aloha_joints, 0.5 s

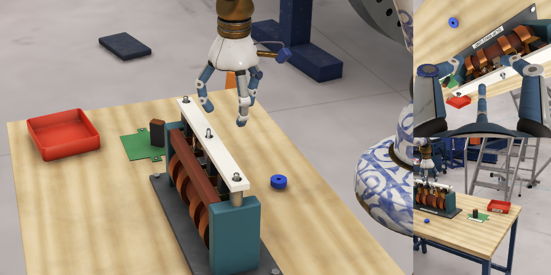R joints 10 17 17 84 -5 79 -22, 517 19 240, 0 -1 -100, 88 48 0, 74, tips 0 -45 147, 39 22 147, -39 22 147. Torso joints 496. Camera 897 1100 832, -25 -83 -50, -95 30 -1
[0.177, 0.303, 0.288, 1.469, -0.095, 1.380, -0.382, 0.52, 0.000, -0.045, 0.147, 0.039, 0.022, 0.147, -0.039, 0.022, 0.147, 0.496]

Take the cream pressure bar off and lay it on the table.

[0.058, 0.489, 0.233, 1.137, -0.118, 1.525, 0.007, 0.53, 0.000, -0.046, 0.147, 0.040, 0.022, 0.147, -0.039, 0.023, 0.147, 0.496]
